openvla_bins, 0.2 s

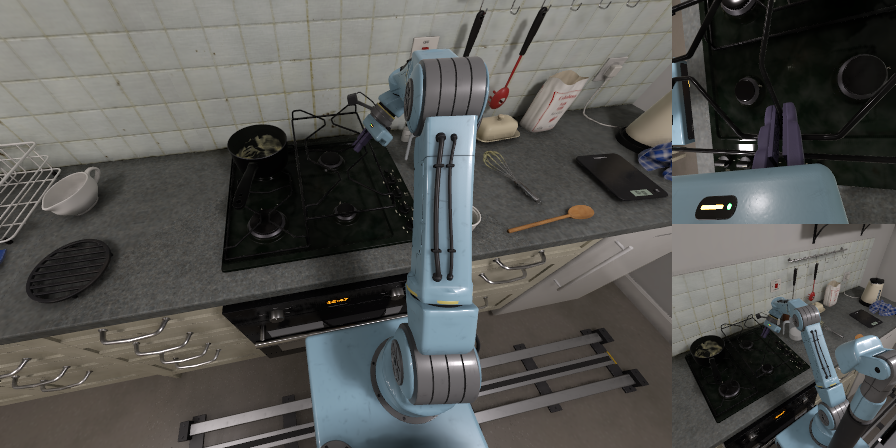R 60 -225 731, -62 65 44, -28 -70 65, 5. Base. Camera 596, 0 -61 -79

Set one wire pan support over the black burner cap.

133 148 156 128 128 128 0 128 128 128
